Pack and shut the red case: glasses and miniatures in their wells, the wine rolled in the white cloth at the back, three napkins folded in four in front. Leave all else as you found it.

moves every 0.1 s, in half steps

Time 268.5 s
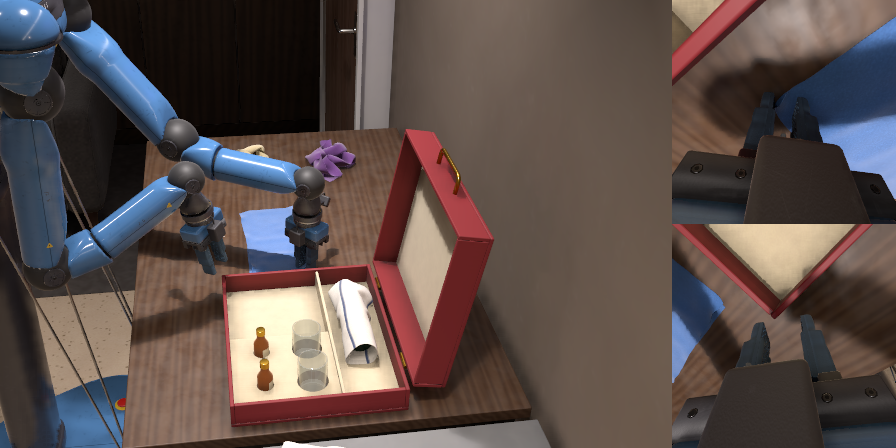C532 R442767636519598508455516412034e366739594 L490789668497600502420497560021e417716688

L496508501500500500495
hold
L498508501500500500496
hold
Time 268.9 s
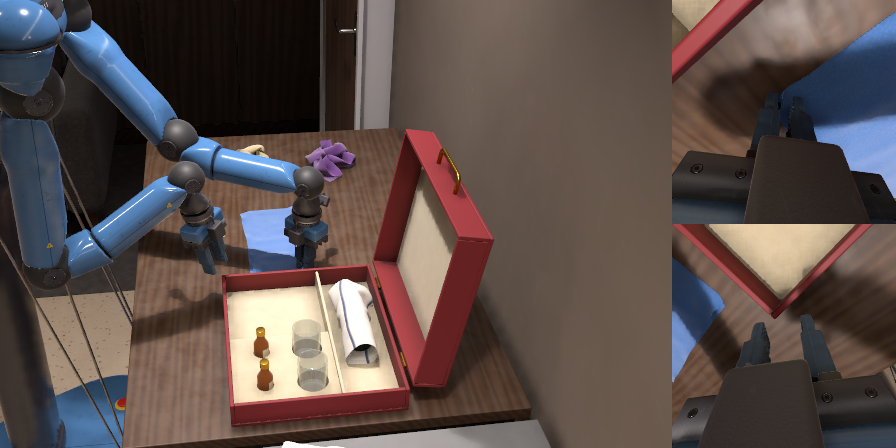C532 R442767636519598508455516412034e366739594 L490789668497600502420496560013e416716688

L499508503
L497508503500500500496
hold
hold
hold
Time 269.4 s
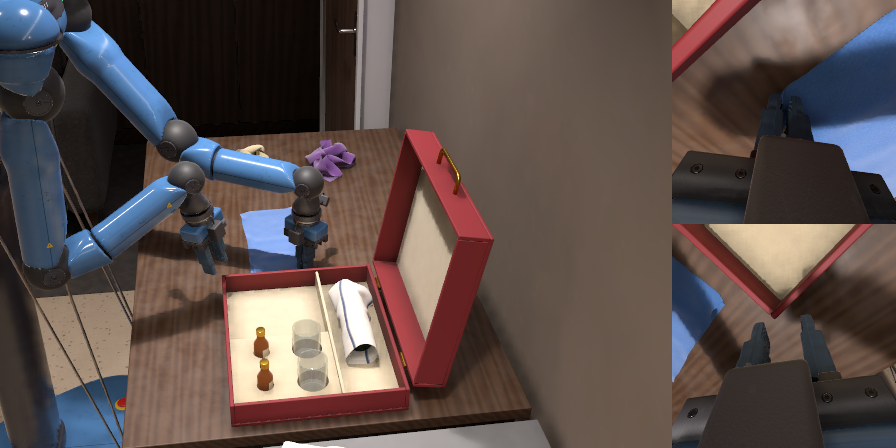C532 R442767636519598508455516412034e366739594 L490789668497600502420496560009e416716688

L496508501500500500497
hold
L498510501500500500504
hold
L496508501500500500495
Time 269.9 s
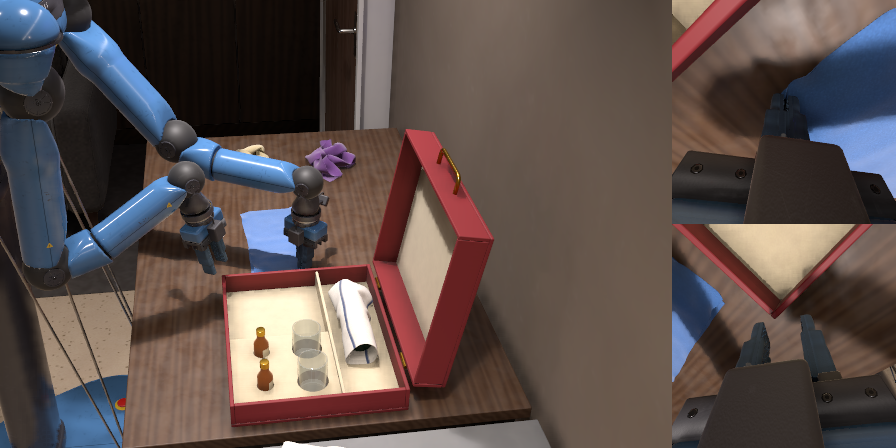C532 R442767636519598508455516412034e366739594 L490789668497600502420497560003e416717689

hold
L497510503
hold
hold
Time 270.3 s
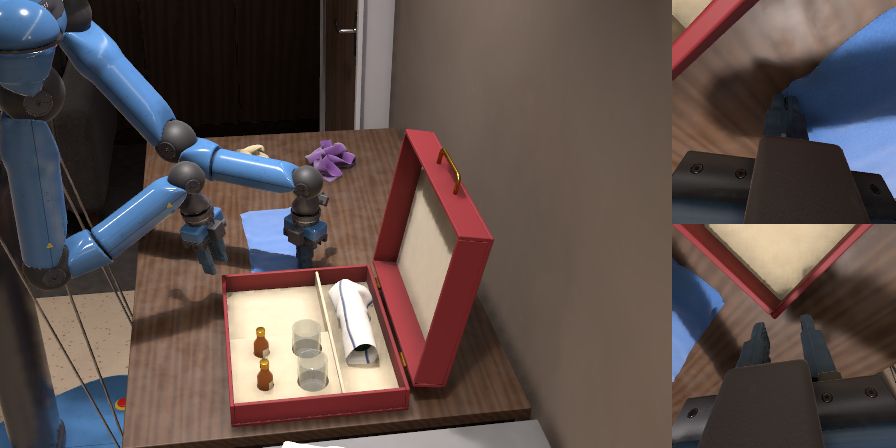C532 R442767636519598508455516412034e366739594 L489789668498600502420497560002e415717689

hold
hold
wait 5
L496508501496506501500
L498506501492510501500
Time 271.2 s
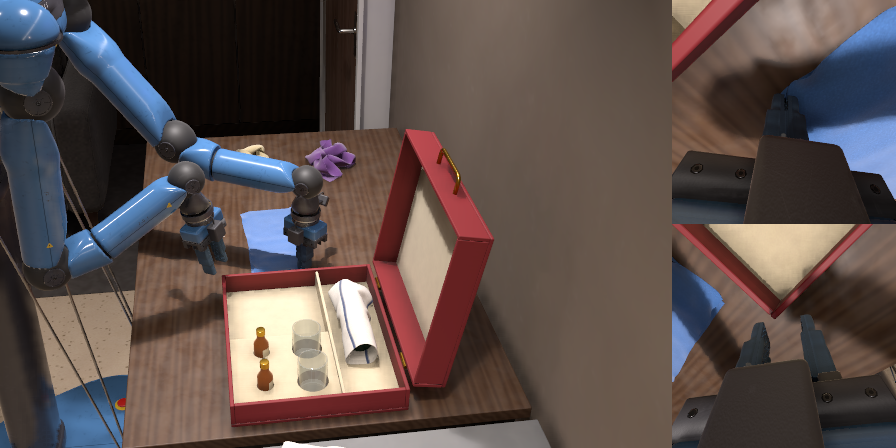C532 R442767636519598508455516412034e366739594 L489789668498600501421498562002e415717689

L498502501486514503500
L498500501482518503500
L498498501480518504500
L497496499480518504500
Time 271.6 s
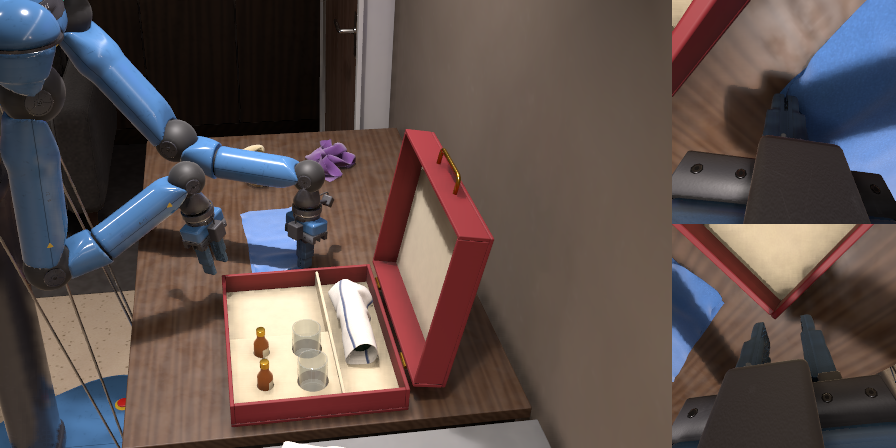C532 R442767636519598508455516412034e366739594 L489789668496599491428503569002e415718692

L499494498479520502500
L500494500479520502500
L498492501482520503500
L497490499482518503500
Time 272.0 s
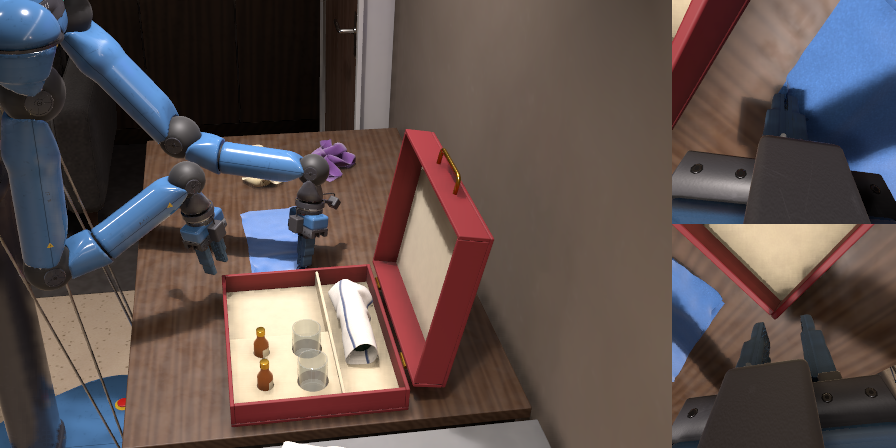C532 R442767636519598508455516412034e366739594 L489787668491597476440514579002e417717695

L499490498479518502500
L500492500481518501500
L500494500486514501500
L498496501490510502500
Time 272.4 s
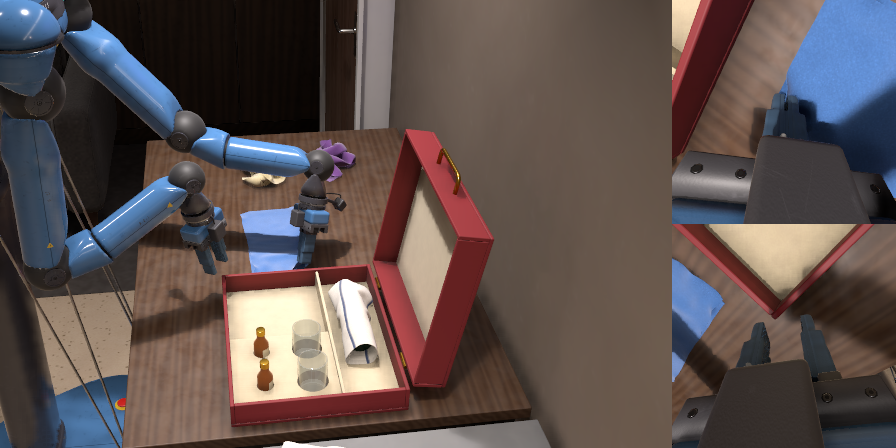C532 R442767636519598508455516412034e366739594 L489786668486592464450524583002e420715698

hold
L500498500498502501500
hold
hold
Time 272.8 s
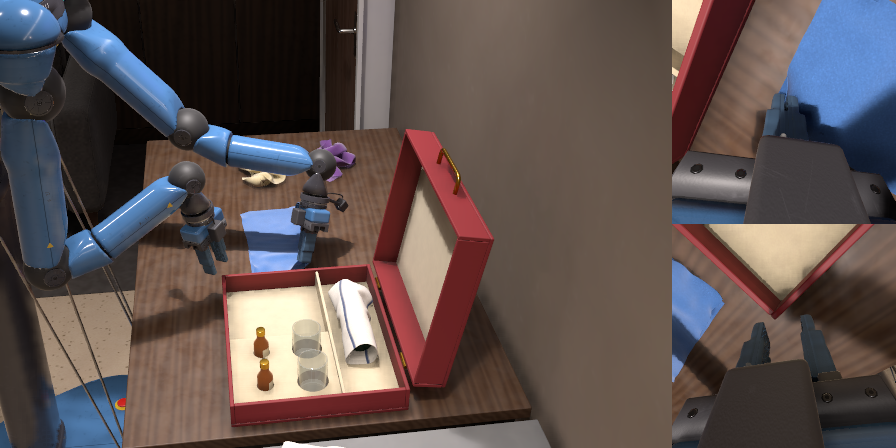C532 R442767636519598508455516412034e366739594 L489785668484591462452526584002e421714698

R509502512499500503503
R518506525498502507500
R528510539497504510500
R533512545496504512500
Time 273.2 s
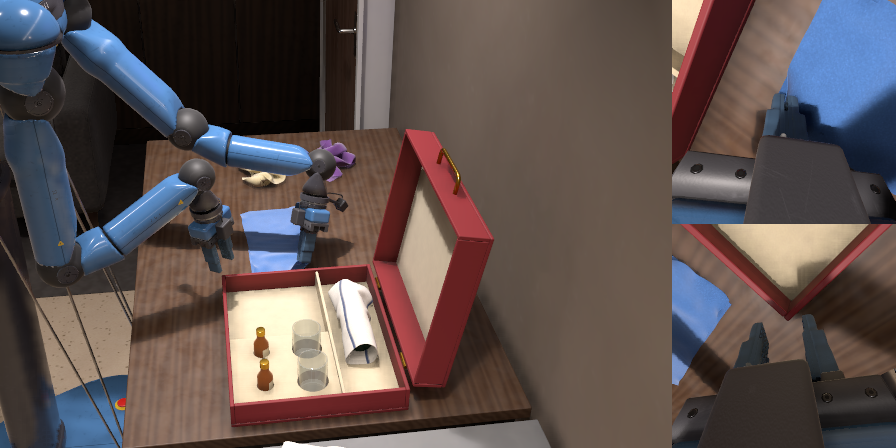C532 R446768641515599507453513413037e373739598 L489785668484591462452526584002e421714698

R534512549496504512500
R534512549496506512500
R534516549496506512500
R531520546498504511503
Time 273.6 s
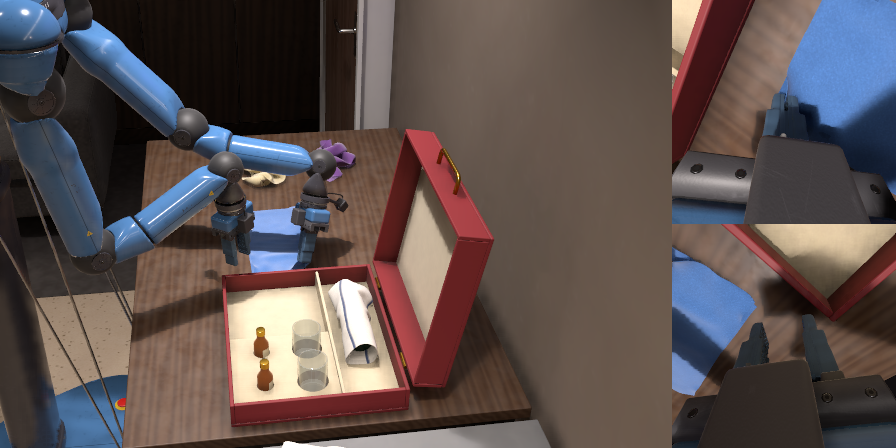C532 R453772652505600503448505415037e387737608 L489785668484591462452526584002e421714698

R529530540500502506500
R526540533
R519536522
R512524515
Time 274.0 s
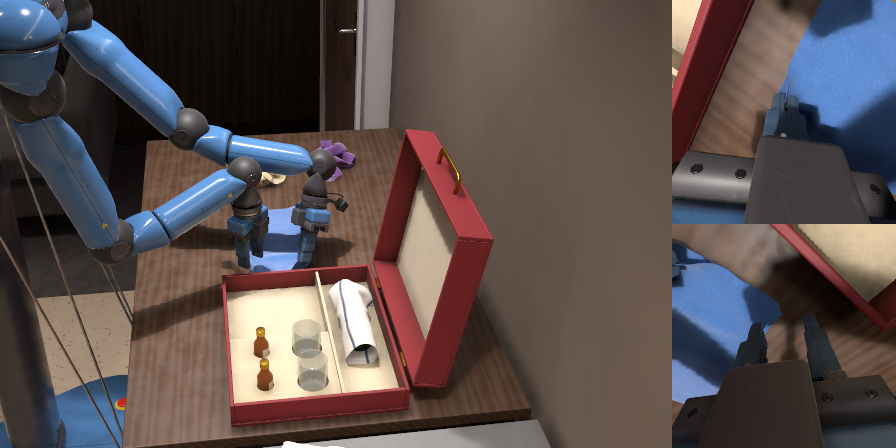C532 R459779659502600503447503415040e393735613 L489785668484591462452526584002e421714698

R507512506500500500500
hold
R500500500
hold
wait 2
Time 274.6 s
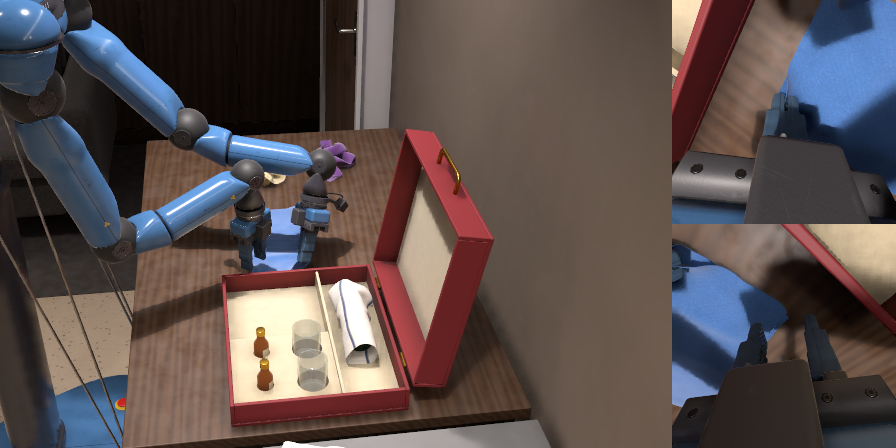C532 R460781660502600502447503415040e394735613 L489785668484591462452526584002e421714698

R501512504
R505526507
R504530505
R501528502
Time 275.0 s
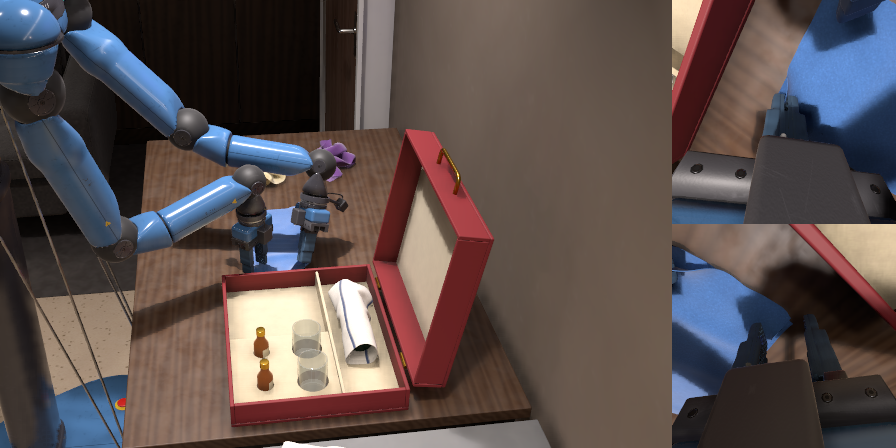C532 R461786661502600502447503415040e395735614 L489785668484591462452526584002e421714698

R501518502
hold
hold
hold
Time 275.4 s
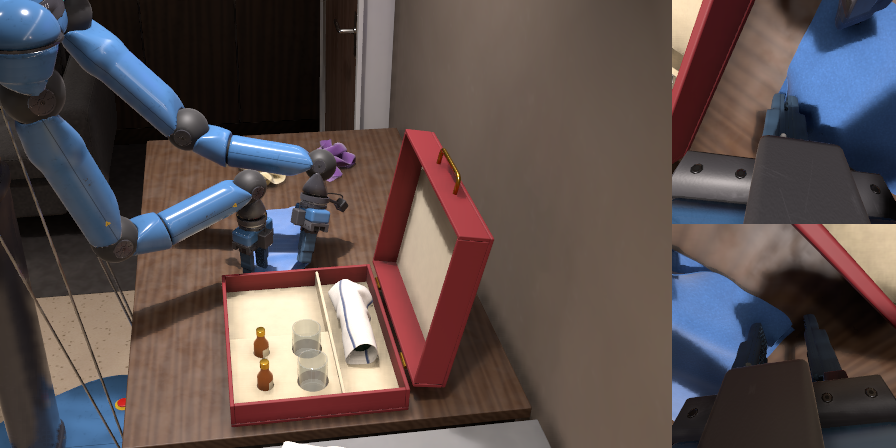C532 R461788661502600502447503415040e395735614 L489785668484591462452526584002e421714698

R499504498
R499508498
R500510500
R498510501
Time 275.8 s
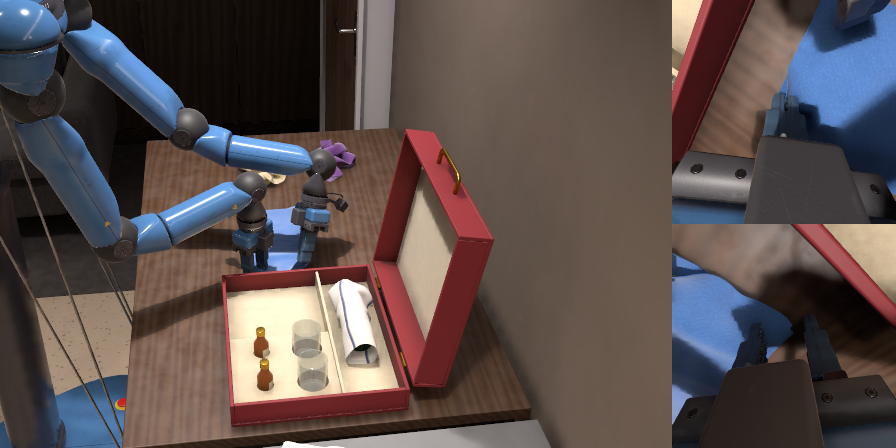C532 R461789661502600503447503415040e395735614 L489785668484591462452526584002e421714698

hold
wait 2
R498508501500500500497
hold
R498508501500500500492
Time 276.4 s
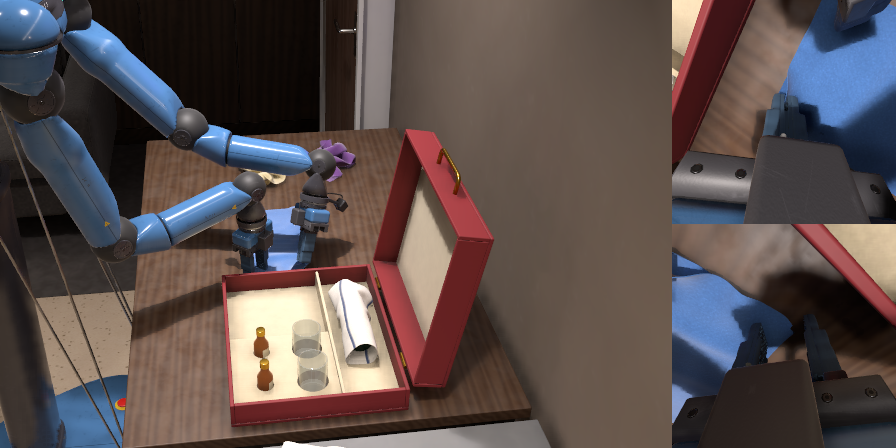C532 R461789661502600503447504415040e394735614 L489785668484591462452526584002e421714698

hold
R500508500
hold
R500508500500500500496
hold
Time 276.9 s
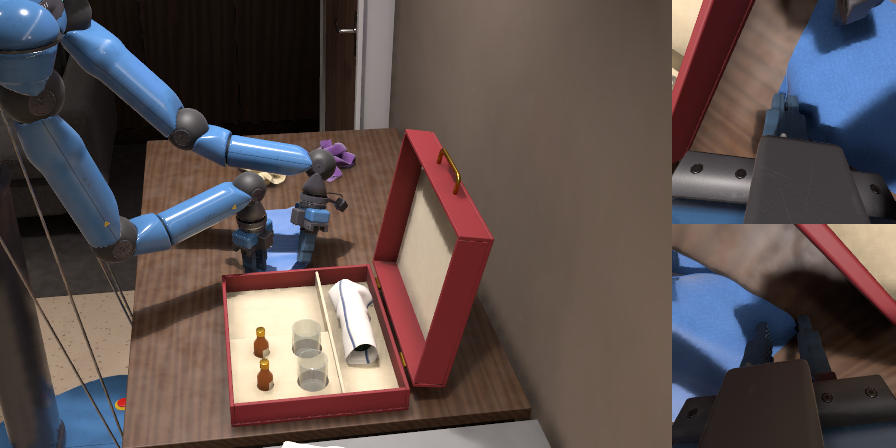C532 R461789662503600503447504415029e394735613 L489785668484591462452526584002e421714698

R500508500499500503495
hold
hold
hold
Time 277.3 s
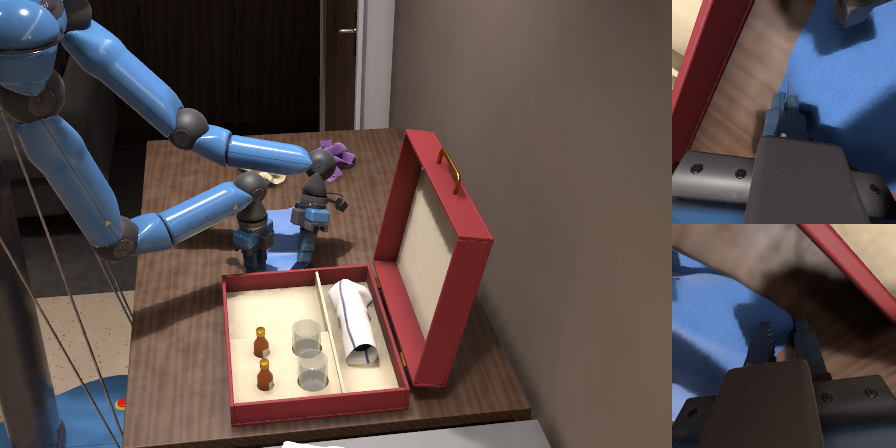C532 R461789662502600503447504415024e395735614 L489785668484591462452526584002e421714698

R500508500498500501496
hold
hold
hold
R497510499500500500496
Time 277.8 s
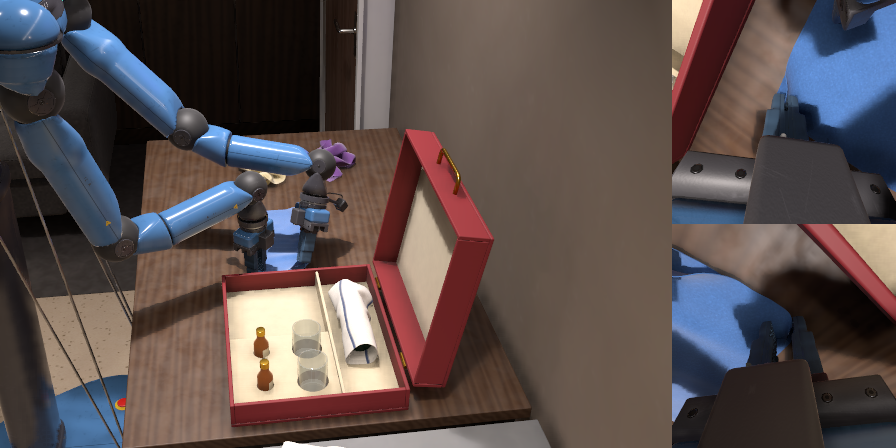C532 R461789662502600503447504415020e395735614 L489785668484591462452526584002e421714698

hold
R497508499
hold
R499510498498500501495
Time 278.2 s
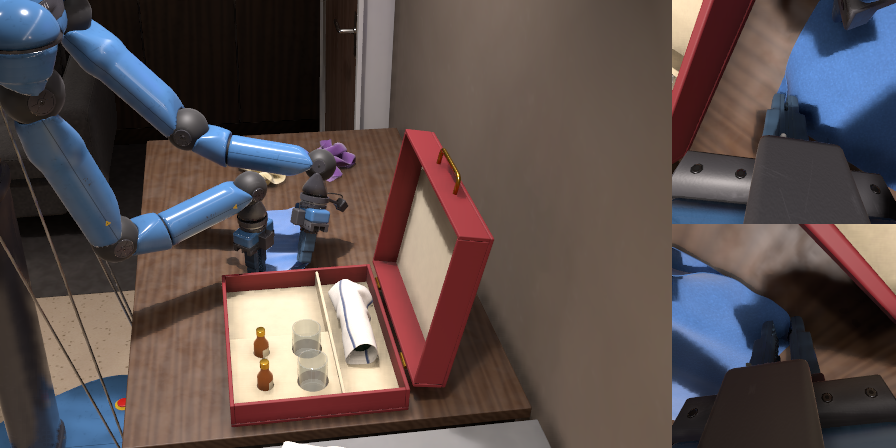C532 R461789662503600504447505415012e395735614 L489785668484591462452526584002e421714698

hold
R497510499
hold
R499510498499500503497
R497510499499500503497
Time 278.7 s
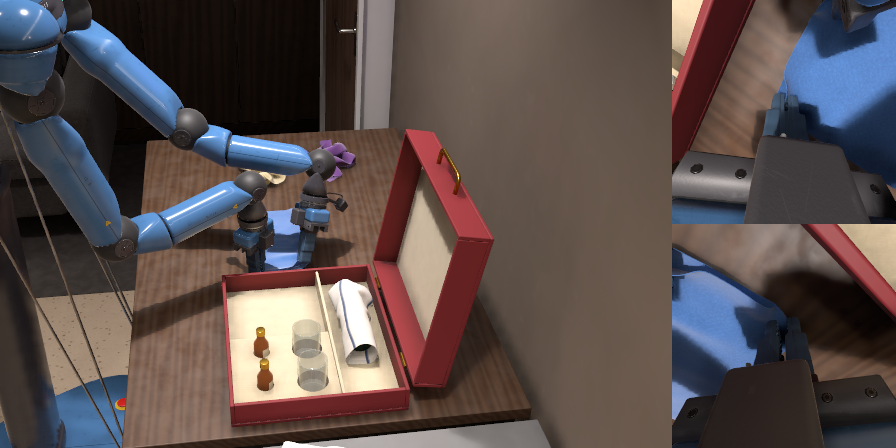C532 R461789662503600504447504415009e395735614 L489785668484591462452526584002e421714698

R497510499498500501500
hold
R499510498498500501497
hold
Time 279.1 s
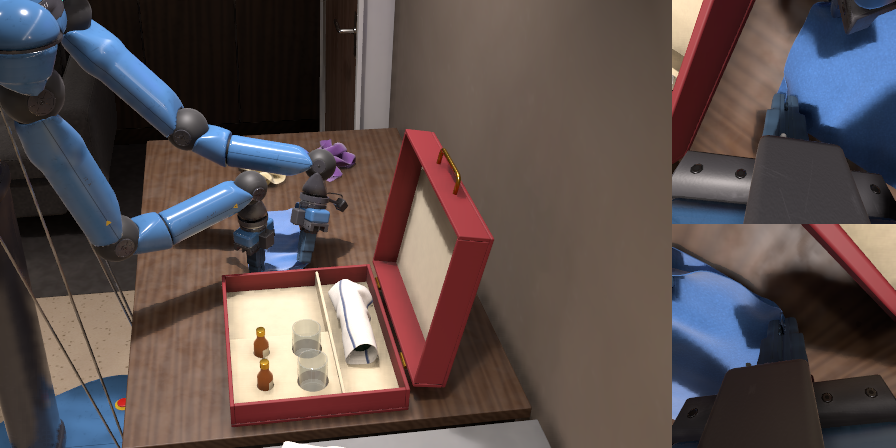C532 R462789662503600503447504415004e395735614 L489785668484591462452526584002e421714698

hold
R497510499500500500503
R497510499500500500495
R500510500
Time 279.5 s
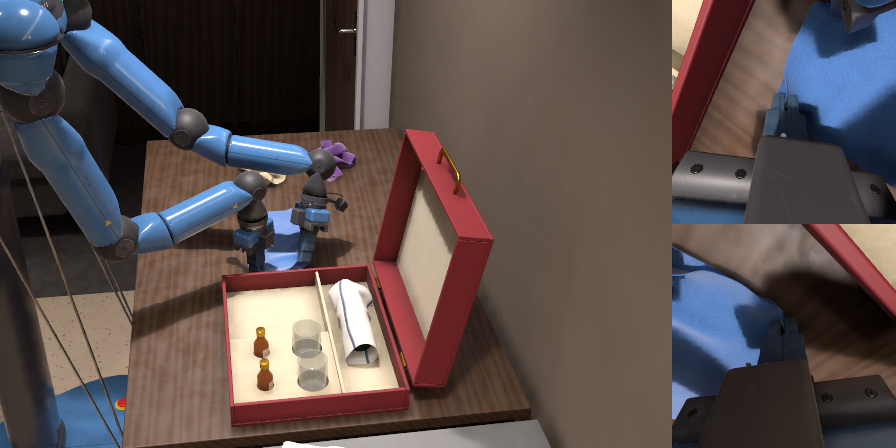C532 R462789662503600503447504415005e395735614 L489785668484591462452526584002e421714698

hold
hold
hold
hold
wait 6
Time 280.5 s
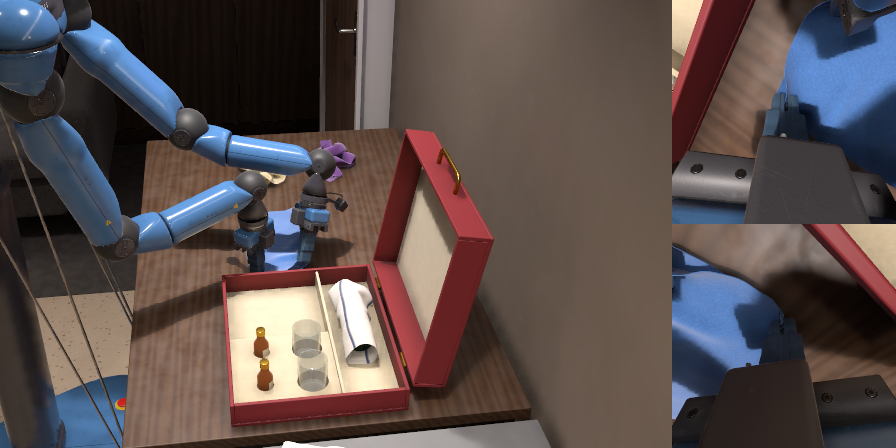C532 R462789663503600503447504415002e395735614 L489785668484591462452526584002e421714698

R498504501497496499500 L501498502500502500500
R498498501498490494500 L501492502503506501500
R499488503499484492500 L499488503503508503500
R498478505498480490500 L497484503505510502500
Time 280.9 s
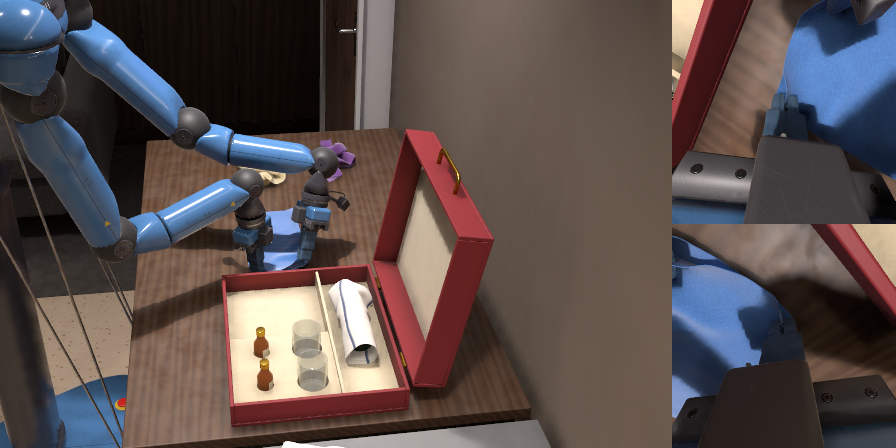C532 R462787663507600502455505411002e394735614 L489783669481592465455524586002e422713698

R497474503496478489500 L497482503505510502500
R497476503497478486500 L500482504503510503500
R500476504497478486500 L498484505504510505500
R500476506498478488500 L498486505506510504500
